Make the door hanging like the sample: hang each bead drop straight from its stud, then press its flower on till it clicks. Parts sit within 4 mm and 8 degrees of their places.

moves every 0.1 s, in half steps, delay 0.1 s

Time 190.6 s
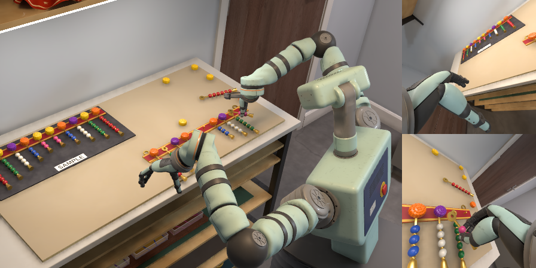C538 R560792654500600500522500598010t513528605i517552605m504550606e614724660 L499765526500600500597500476081t513510603i518411604m503410605e550739452

R417506444501558502500
R431510453500550503500
R451514468500536503500
R469518481501522502500
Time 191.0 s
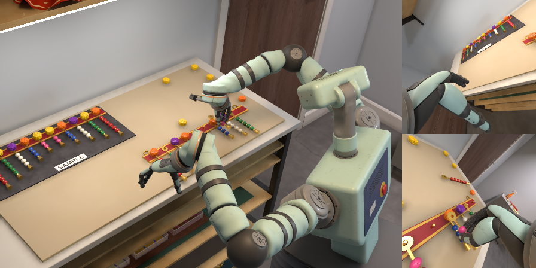C538 R542795641501600500560500580010t513528605i517552605m503550606e595731643 L499766525500600500597500476081t513510603i518411604m503410605e550739452

R487510493501510502500
R499502498
R503498500498500501500
hold
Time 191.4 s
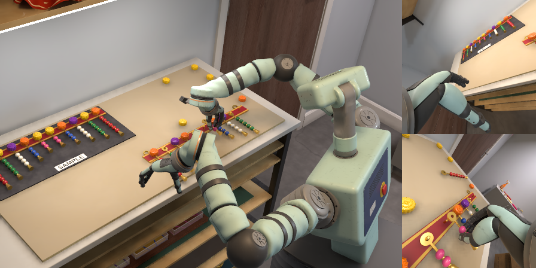C538 R539797640500600501566499575010t513528605i517552605m503550606e592733641 L499765525500600500597500475081t513510603i518411604m503410605e550739452

hold
hold
hold
R505496503
hold
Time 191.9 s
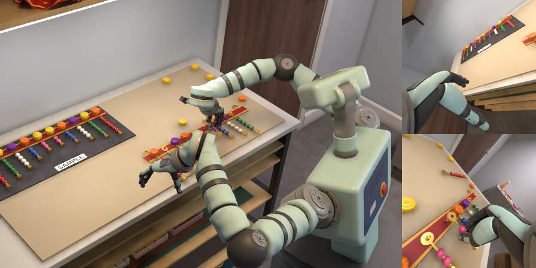C538 R539797640500600500566500575010t513528605i517552605m503550606e592733641 L499765525500600500597500476081t513510603i518411604m503410605e550739452

R504498502
hold
hold
hold
R502510499500496500500t499517494m501490495
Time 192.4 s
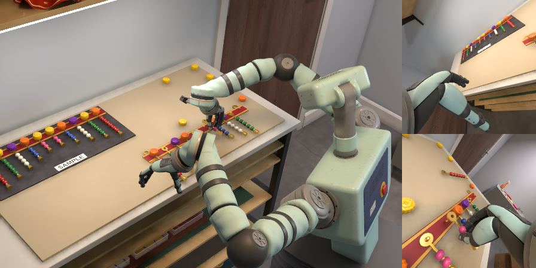C538 R539797640500600500566500575010t513528605i517552605m503550606e593733641 L499765525500600500597500475081t513510603i518411604m503410605e550739452

R500522497500492500500
R503518498
R506510501
R507504502
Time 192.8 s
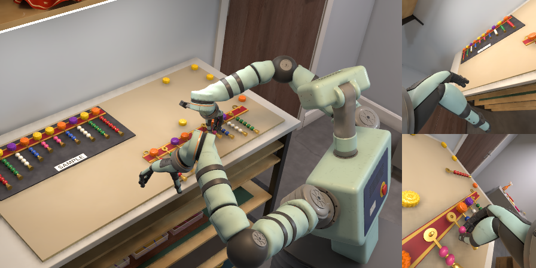C538 R539801639500600500563500578010t513528605i517551605m503550606e592735641 L499765525500600500597500475081t513510603i518411604m503410605e550739452

R505502503
hold
R502500503
R503502500
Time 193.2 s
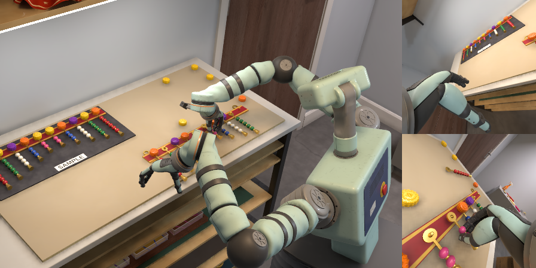C538 R539802640500600500563500577010t513528605i517551605m503550605e592736642 L499765525500600500597500475081t513510603i518411604m503410605e550739452

R503504498
R503506500
R503506500
R503502500
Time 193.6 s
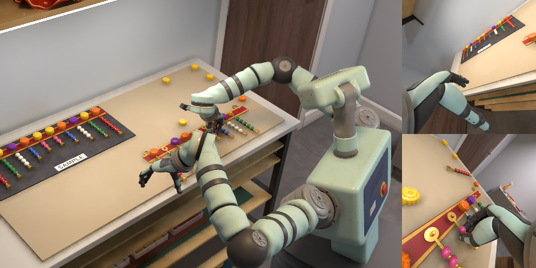C538 R539804640500600500563500577010t513528605i517551605m503550605e592737642 L499765525500600500597500475081t513510603i518411604m503410605e550739452

hold
hold
R503498500t500509498i500495499m500495498
R503500500t501500500i500499500m500499500
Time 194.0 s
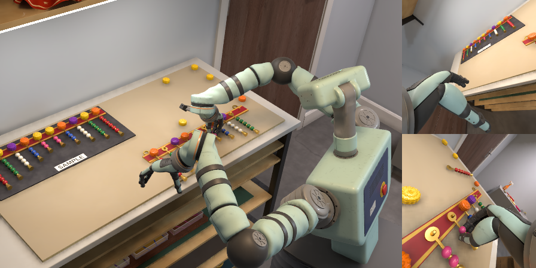C538 R539804640500600500563500577010t513528605i517551605m503550605e591737642 L499765525500600500597500475081t513510603i518411604m503410605e550739452

Rt500499500i500501500m500501500
Rt500499500i500502500m500502500
R503496500t499499500i500502500m500503500
R504490502t499498500i500503500m500503500
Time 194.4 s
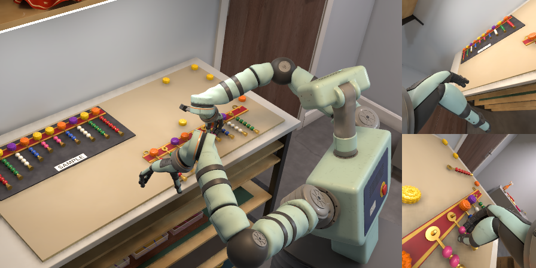C538 R539804640500600500563500577015t513525605i517553606m503552606e591737642 L499765525500600500597500475081t513510603i518411604m503410605e550739452

R505468503500498500500t499492499i500508499m500508499
R504448512500494500500t500491499i500509499m500509499
R507444541500478500500i500506500
R510448574500462500500
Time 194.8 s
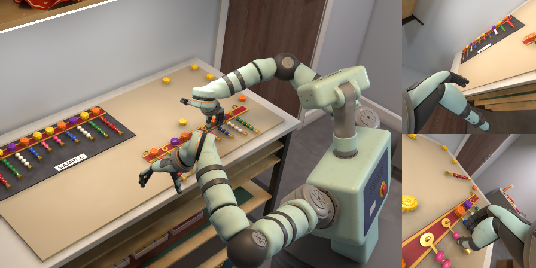C538 R540796644500600500557500582031t513517604i517562605m503561605e595731644 L499765525500600500597500475081t513510603i518411604m503410605e550739452

R512458601500448500500t500499500e557478562
R514472617500440500500
R515484621500438500500
R515492621500436500500
